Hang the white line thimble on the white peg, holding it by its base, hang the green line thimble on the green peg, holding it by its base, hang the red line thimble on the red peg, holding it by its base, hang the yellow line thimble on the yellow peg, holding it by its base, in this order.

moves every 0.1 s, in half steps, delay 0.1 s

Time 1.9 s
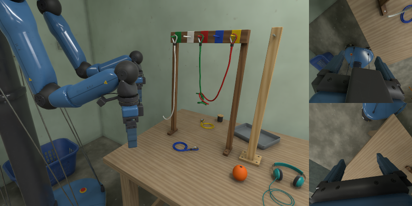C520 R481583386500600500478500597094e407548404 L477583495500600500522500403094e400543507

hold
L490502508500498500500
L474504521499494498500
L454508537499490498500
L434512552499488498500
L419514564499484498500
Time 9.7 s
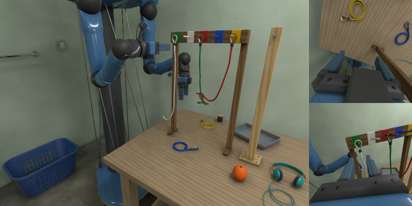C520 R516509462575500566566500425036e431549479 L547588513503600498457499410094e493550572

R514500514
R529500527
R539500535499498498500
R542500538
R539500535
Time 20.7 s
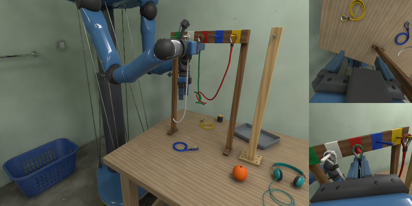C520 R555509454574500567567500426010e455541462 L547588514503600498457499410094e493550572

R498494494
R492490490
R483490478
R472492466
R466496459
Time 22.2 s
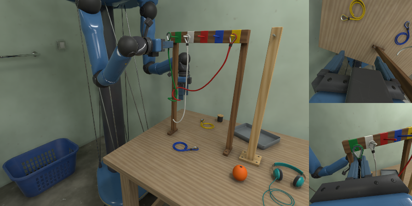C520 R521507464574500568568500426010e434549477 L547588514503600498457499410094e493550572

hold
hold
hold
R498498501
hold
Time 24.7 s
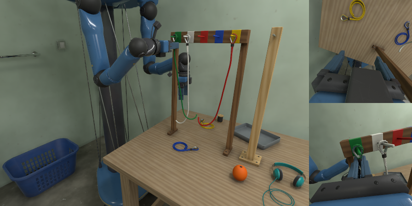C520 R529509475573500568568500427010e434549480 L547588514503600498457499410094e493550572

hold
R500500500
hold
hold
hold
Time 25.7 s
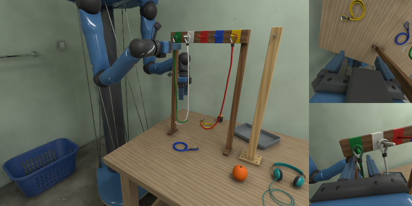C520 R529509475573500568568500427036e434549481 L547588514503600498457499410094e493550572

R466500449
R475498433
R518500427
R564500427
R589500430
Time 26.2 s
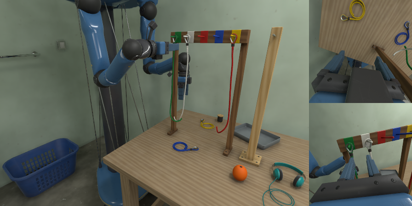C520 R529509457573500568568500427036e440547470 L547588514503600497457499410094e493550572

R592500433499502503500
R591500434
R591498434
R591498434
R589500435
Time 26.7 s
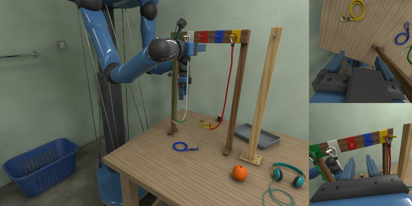C520 R552509440573500568568500427036e455539456 L547588514503600498457499410094e493550572

R584502439
R576500446
R554500463
R532500477
R514500491
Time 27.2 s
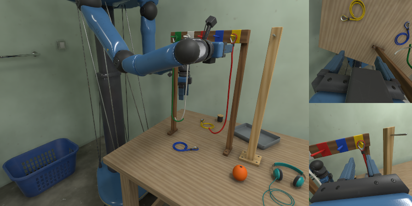C520 R571510427573500568568500427036e471523443 L547588513503600498457499410094e493550572

hold
hold
hold
hold
hold
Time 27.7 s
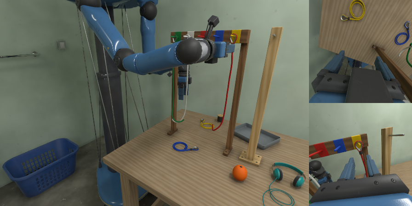C520 R572510426574501567567500426036e472521442 L547588514503600498457499410094e493550572

hold
R500500500
hold
hold
hold
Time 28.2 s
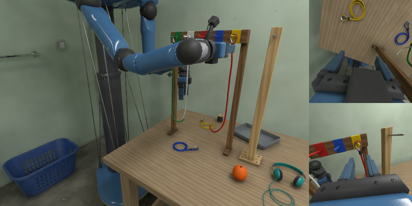C520 R572510426574501567567500426036e472521442 L547588514503600498457499410094e493550572

hold
hold
hold
hold
hold
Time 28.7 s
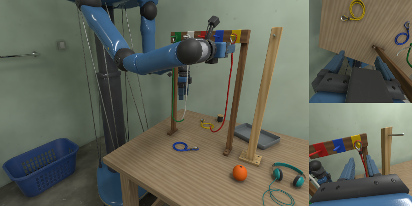C520 R572510426574501567567500426036e472521442 L547588513503600498457499410094e493550572

hold
hold
hold
hold
R503498503
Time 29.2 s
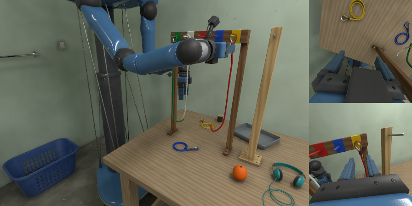C520 R572510426574501567567500426036e472521442 L547588513503600498457499410094e493550572

R516498513
R529498526
R535498532502500499500
R535498530502500499464
R525498521
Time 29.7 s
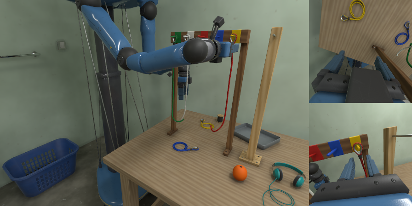C520 R578509431574500567567501426036e475520443 L547588514503600498457499410094e493550572

R514498514
R507498506
hold
hold
hold
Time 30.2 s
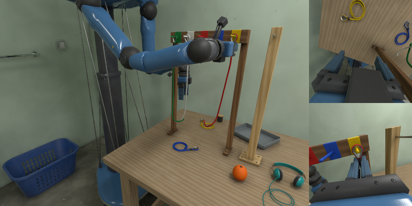C520 R581509434574500567567500426010e477520445 L547588513503600498457499410094e493550572

hold
hold
hold
R494494496
R490490491
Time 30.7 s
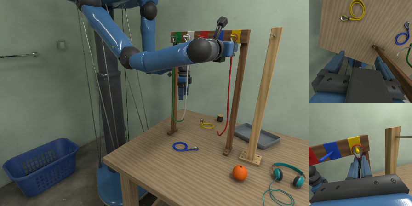C520 R581509434574500567567501426010e477520445 L547588514503600498457499410094e493550572

R483490478
R474494465
R466496459
R459496464
R444496493
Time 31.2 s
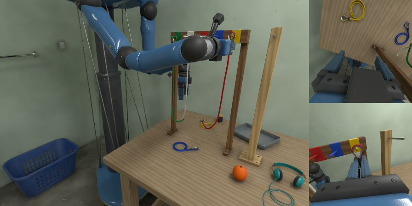C520 R574507425574500567567500426010e473519441 L547588513503600498457499410094e493550572

R430498529
R420498554
R419498562
R424498560
R435498554
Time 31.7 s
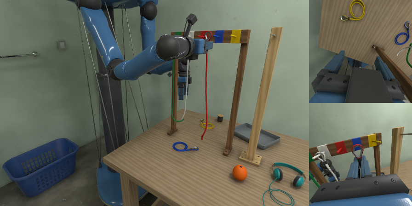C520 R555507435574500567567500426010e461533450 L547588514503600497457499410094e493550572

R461500544
R487502535
R501502519
hold
hold
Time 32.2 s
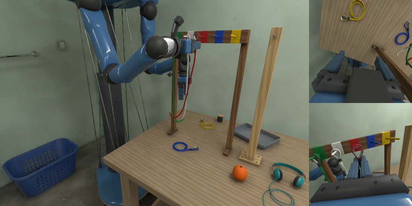C520 R548507444574500567567501426010e454540458 L547588514503600498457499410094e493550572

hold
hold
hold
hold
R498498501
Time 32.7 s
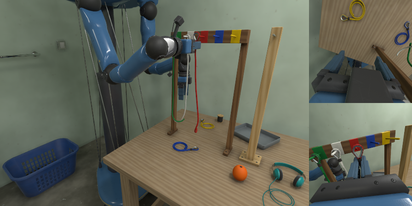C520 R548507444574500567567500426010e454540458 L547588513503600498457499410094e493550572

hold
hold
hold
hold
hold
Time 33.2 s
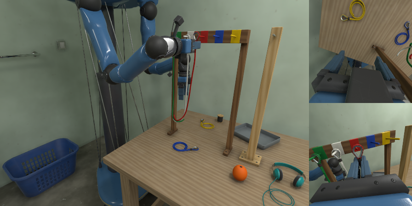C520 R548507444574500567567500426010e454540458 L547588514503600498457499410094e493550572

hold
hold
hold
hold
hold
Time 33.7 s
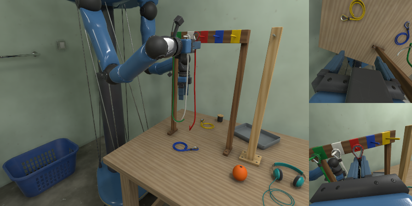C520 R548507444574500567567500426010e454540458 L547588514503600498457499410094e493550572

hold
hold
R502500506
R504500509
R507502514
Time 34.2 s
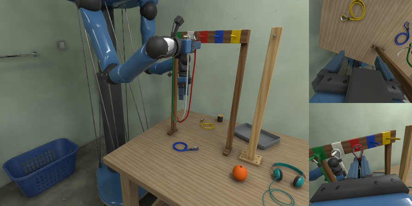C520 R548507445574500567567500426010e454540458 L547588513503600498457499410094e493550572

R513502518
R514500520
R515500522
R518502525
R521502526
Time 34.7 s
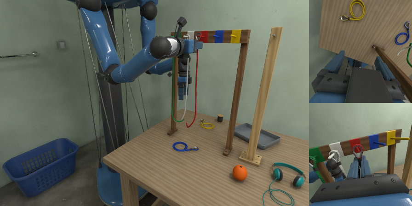C520 R552508450574500567567500426010e455540460 L547588514503600498457499410094e493550572

R517502522
R512502515
R507504508
R504506505500500500526
R501504502
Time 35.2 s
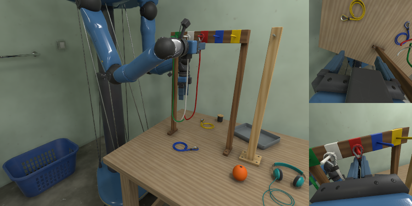C520 R555509455574500567567500426010e456541462 L547588514503600498457499410094e493550572

R498502501
hold
hold
hold
hold
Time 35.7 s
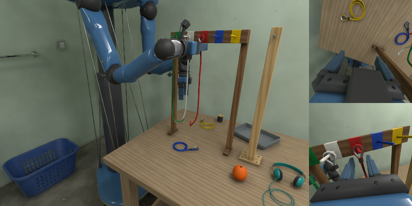C520 R555509455574500567567500426036e455541463 L547588514503600498457499410094e493550572

hold
hold
hold
hold
hold
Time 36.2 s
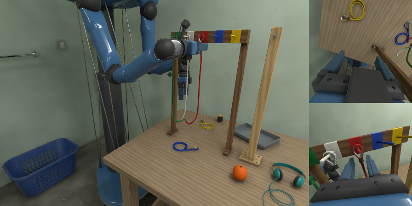C520 R555509455574500567567500426036e455541463 L547588514503600498457499410094e493550572

hold
hold
hold
hold
hold
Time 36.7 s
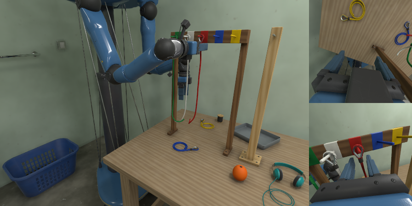C520 R555509455574500567567500426036e455541463 L547588514503600498457499410094e493550572

hold
hold
R487500488 L507504502500508500460
R468500471 L517510504498516501460
R449500455 L524518506496526500460
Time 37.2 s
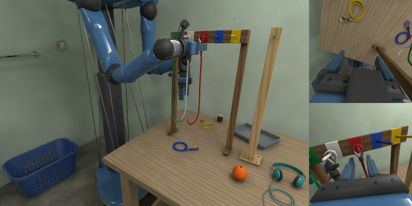C520 R552509452574500567567500426036e454541462 L549589514502600497452498412088e493550571

R438500444 L531524508494536500460
R435500441 L541532512493546498460
R439500446 L551538515490554497470
R456500461 L553540516490558497500
R474498478 L554540518490560497500
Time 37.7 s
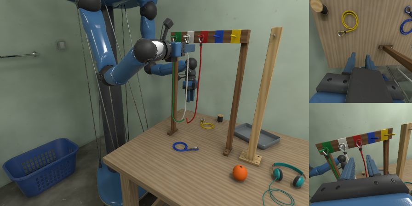C520 R537509438574500567567500426036e449541458 L559597517500599489422493438029e495550570

R490500491 L554542518490560495500
R497500499 L555542520489560493500
L553540521487560494500
L548540520487560494500
L543538518489558493500
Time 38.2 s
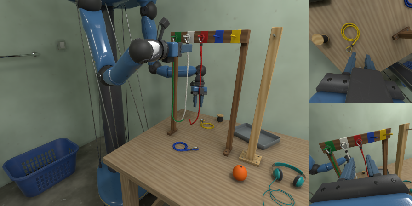C520 R535509436574500567567501426036e448541456 L574609522495598480401493491029e503550567

L538534516491552493500
L530530512491544493500
L522526507493534494500
L511524502496522495500
L506522500497512497500
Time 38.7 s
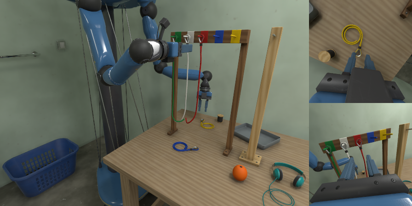C520 R535509436574500567567501426036e448541456 L582618525490596475405499533029e513548565

L500514500
hold
L499500498
hold
L499502498500500500490
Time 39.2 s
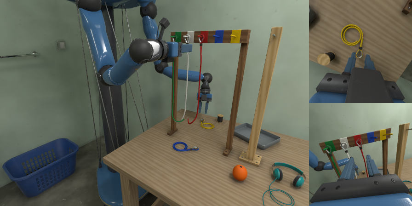C520 R535509436574500567567500426036e448541456 L583621525490596474407500536029e514547565

L497510493496502501500
L494520483491502504500
L491528476485500506500
L490532474484500508500
L493532481489502504500
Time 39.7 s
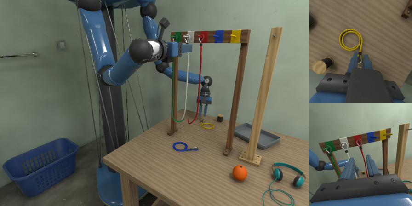C520 R535509436574500567567500426036e448541456 L581626521487593466407500537019e516547564

L496530489494500502500
L496526495
L497520499
L500514500
L500508500
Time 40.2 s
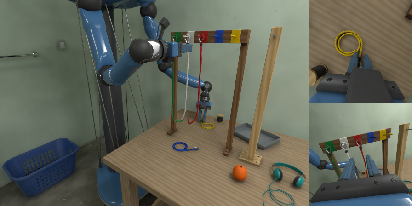C520 R535509436574500567567500426036e448541456 L580633519485592463407499537019e520546563

L500504500
hold
hold
L500498500500500500480
hold
L500500500
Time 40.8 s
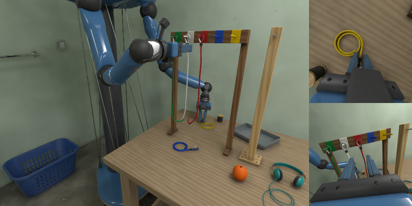C520 R535509436574500567567501426036e448541456 L580634519485592463407499537019e521545563

hold
hold
hold
L500484500
L500464500
L498446501
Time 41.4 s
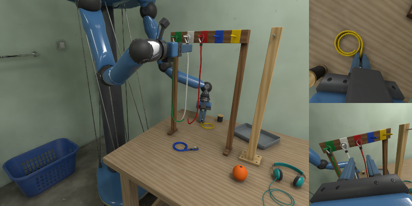C520 R535509436574500567567501426036e448541456 L580631519485592463407500537010e519546563

L498438501
L498448501
L500466500
L500486500
hold
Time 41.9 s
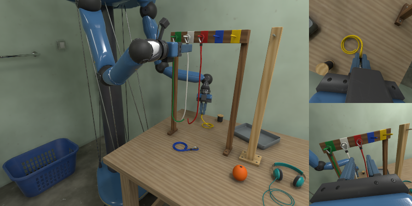C520 R535509436574500567567500426036e448541456 L580619519485592463407500537010e515547565

hold
hold
L499478503503504497500
L499456509508506493500
L497446516518510487500
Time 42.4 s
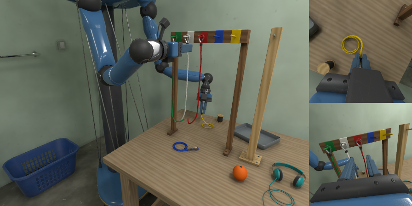C520 R535509436574500567567501426036e448541456 L580617519485592464407500538010e514547565

L496442523528512479500
L494432530536514471500
L493420537541516467500
L491410544544516464500
L486404548547514461500
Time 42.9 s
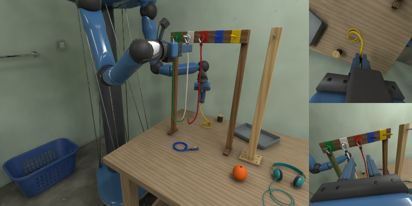C520 R535509436574500567567501426036e448541456 L579599526504600492413508549010e505549566

L482402554547512461500
L479400559547512461500
L474400563550510462500
L468398568550510462500
L463398573550510462500
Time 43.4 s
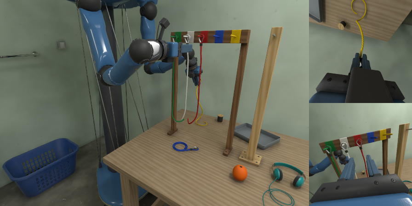C520 R535509436574500567567500426036e448541456 L573569543544583535425512565010e491550574

L459400577550508462500
L456404576549508465500
L458412571544506471500
L465428560538504475500
L471444547531504480500
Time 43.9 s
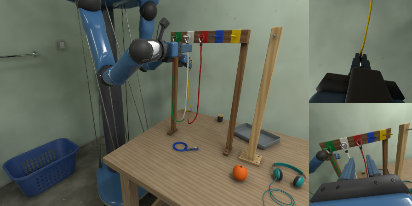C520 R535509436574500567567500426036e448541456 L561544562568545558433505574010e480547592

L482462532523504487500
L490478519514502493500
L495490508
hold
hold
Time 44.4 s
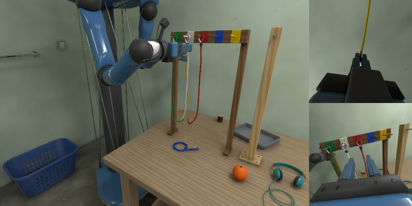C520 R535509436574500567567500426036e448541456 L557536569573530562435499576010e479545599

hold
hold
L500498500 B500498499
B500494498
B499487497
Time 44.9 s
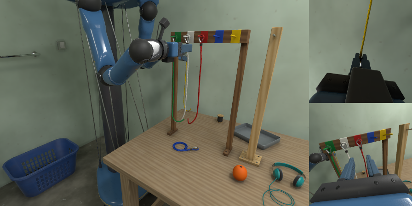C520 R535509436574500567567500426036e447541455 L557536568573530562435499576010e478545598

B499479496
B499472495
B499466493
B499460491
B499455490
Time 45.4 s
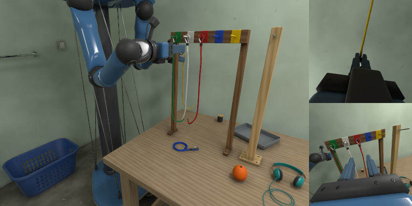C520 R525509426575500566566500425036e438541447 L549536557574531560437499577010e471545588

B498452490
B498448489
B498446489
B498444488
B498443488
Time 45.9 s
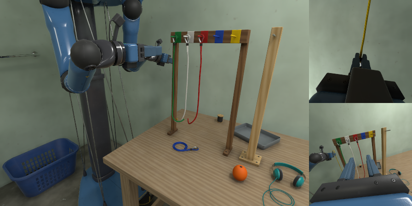C520 R502509402578500563563500422036e416541427 L532536533576530557440499580010e455545567

B498443488
B498445488
B498448488
B498451490
B499455491
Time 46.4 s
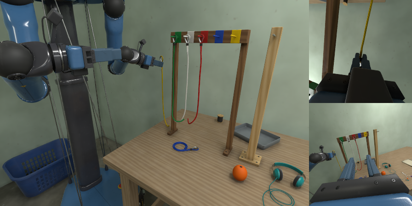C520 R474509376581500559559501419036e390541405 L510536505579530554444499583010e435545544

B499459491
B499465492
L503502501 B499472494
B499479496
B499485497
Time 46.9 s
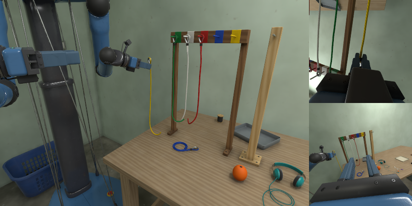C520 R454509359582500557557501418036e372541391 L495536487580530552446499584010e421545528

B500492498
hold
hold
hold
hold
